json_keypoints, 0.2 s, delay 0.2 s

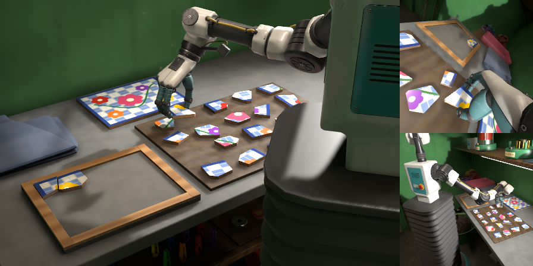R 451 -462 913, 1 1 -100, 57 82 1, 47, tips 15 15 124, 24 78 125, 6 75 125, -10 42 56, -22 42 51. Base. Camera 57 815 1599, 22 -84 -49, -97 -25 -1
{"arm": {"points": [450.7, -462.9, 1032.6, 432.2, -489.4, 912.3, 470.6, -434.6, 912.9], "thumb": [15.0, 14.7, 124.4], "index": [23.8, 77.8, 125.3], "middle": [6.0, 75.2, 125.1], "ring": [-10.1, 42.1, 56.2], "little": [-21.8, 41.6, 50.7]}, "base": [0.0, 0.0, 0.000]}

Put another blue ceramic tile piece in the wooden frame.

{"arm": {"points": [494.1, -348.1, 1035.6, 482.1, -366.1, 914.7, 511.6, -322.8, 916.6], "thumb": [15.7, 23.3, 123.6], "index": [23.1, 72.7, 124.9], "middle": [5.9, 71.9, 124.2], "ring": [-10.6, 41.6, 56.8], "little": [-21.5, 41.6, 50.5]}}
